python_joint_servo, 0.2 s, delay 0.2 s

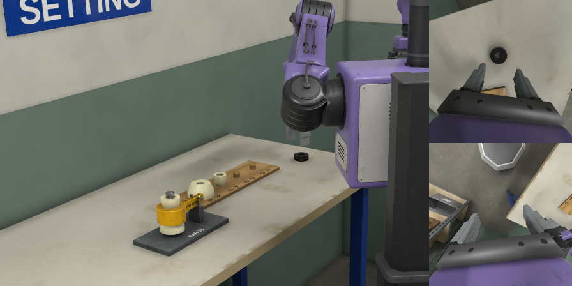R joints 144 35 68 119 103 99 -138, 351 -77 283, 0 0 -100, 0 100 0, 94. L joints 127 -12 -4 76 30 -61 132, 591 187 70, -1 0 -100, -89 -45 1, 62. Torso joints 721. Base. Camera -1397 468 697, 95 -1 -30, -3 -100 -4
right.servo_j([2.516, 0.607, 1.193, 2.072, 1.804, 1.728, -2.410])
right.gripper.move(0.094)
left.servo_j([2.220, -0.218, -0.077, 1.332, 0.532, -1.069, 2.296])
left.gripper.move(0.062)
torso.move(0.721)
base.move(0.000, 0.000, 0.000)

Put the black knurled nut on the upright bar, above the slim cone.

right.servo_j([2.515, 0.607, 1.193, 2.073, 1.805, 1.727, -2.409])
left.servo_j([2.116, -0.235, -0.088, 1.232, 0.535, -1.043, 2.400])
